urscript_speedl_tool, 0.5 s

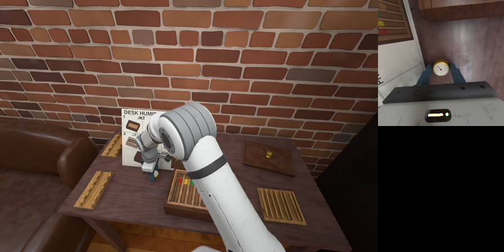R -172 687 461, 1 100 0, -15 0 -99, 47. Base. Camera 707, 0 64 77, 100 0 0

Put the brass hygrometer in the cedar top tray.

speedl(in_tool([0.000, 0.000, 0.000, 0.00, 0.00, 0.00]), a=5)
rq_move(191)
set_base([0.000, 0.000, 0.000])
